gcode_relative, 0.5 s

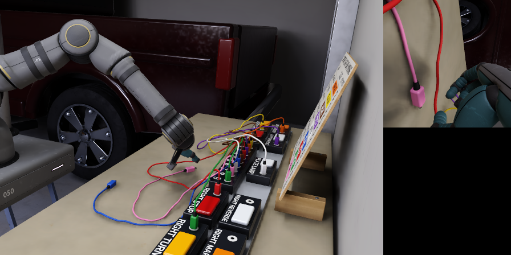R 466 357 41, 42 58 -70, -81 59 0, 12, tips 14 22 91, 15 57 92, 6 36 63. Base. Camera 773 -548 432, -32 90 -29, 94 35 6

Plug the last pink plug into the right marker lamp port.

G91 G1 X0.3 Y-0.4 Z1.3 A0.0 B0.0 C0.0 S12.1
